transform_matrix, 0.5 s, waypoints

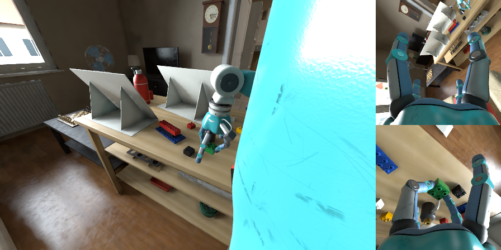R 216 -396 66, 6 3 -100, 99 -13 5, 25, tips 0 -18 122, 78 0 120, 0 20 122, -78 0 120. L 420 310 407, 13 -96 -26, -96 -7 -26, 126, tips 0 73 123, 73 0 123, 0 -73 123, -73 0 123. Base. Head -60 30. Camera 121 -78 339, 44 -75 -50, -86 -51 0
right matrix: 0.127 0.990 0.059 0.216 0.991 -0.129 0.031 -0.396 0.038 0.055 -0.998 0.066; gripper: 0.025; thumb: 0.000 -0.018 0.122; index: 0.078 0.000 0.120; middle: 0.000 0.020 0.122; ring: -0.078 0.000 0.120
left matrix: -0.228 -0.965 0.133 0.420 -0.282 -0.066 -0.957 0.310 0.932 -0.256 -0.257 0.407; gripper: 0.126; thumb: 0.000 0.073 0.123; index: 0.073 0.000 0.123; middle: 0.000 -0.073 0.123; ring: -0.073 0.000 0.123
base: 0.000 0.000 0.000
head: -1.041 0.528

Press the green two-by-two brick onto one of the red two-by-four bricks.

right matrix: -0.334 0.942 0.039 0.289 0.942 0.332 0.056 -0.397 0.039 0.055 -0.998 0.136; gripper: 0.010; thumb: 0.000 0.007 0.106; index: 0.075 0.000 0.122; middle: 0.000 -0.015 0.097; ring: -0.075 0.000 0.122
left matrix: -0.228 -0.964 0.133 0.420 -0.282 -0.066 -0.957 0.310 0.932 -0.256 -0.257 0.407
head: -1.040 0.528
